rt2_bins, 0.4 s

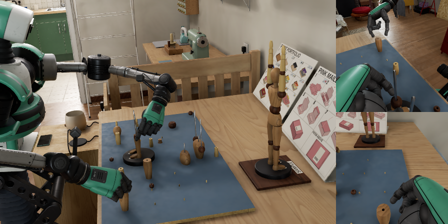R 354 -319 95, 19 54 -82, 94 -34 0, 27, tips 15 18 124, 15 76 125, 6 43 74, -10 40 66, -21 39 59. L 443 -16 116, -53 9 -84, 18 98 0, 13, tips 16 -27 124, 15 -67 126, 6 -44 65, -10 -43 58, -21 -41 53. Base. Camera 385 -1270 679, 13 92 -36, 98 -16 -7

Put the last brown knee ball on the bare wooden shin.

0 128 128 128 128 128 128 183 128 128 128 128 128 128 128 128 128 128 128 128 128 128 128 128 128 128 128 128 128 209 127 130 128 128 126 128 128 127 132 128 128 133 127 128 131 128 128 128
